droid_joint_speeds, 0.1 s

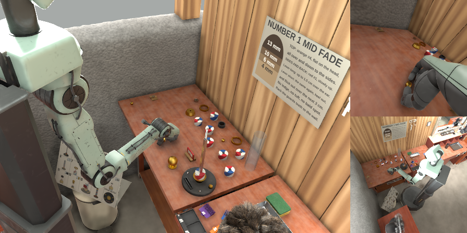R joints 9 3 93 13 -59 -1, 609 -13 759, 3 21 -98, 99 -13 0, 11, tips 22 35 129, 23 78 131, 8 52 89, -13 49 79. Torso joints 672. Base. Camera -323 -575 1836, 68 37 -64, 51 -86 5

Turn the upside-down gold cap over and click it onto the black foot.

[0.00, 0.00, 0.00, 0.00, 0.00, 0.00, 0.93, 0.000, 0.000, 0.000, 0.001, -0.019, 0.001, 0.000, 0.000, 0.000, 0.000, 0.000, 0.000, 0.000, 0.000, 0.000, 0.00]
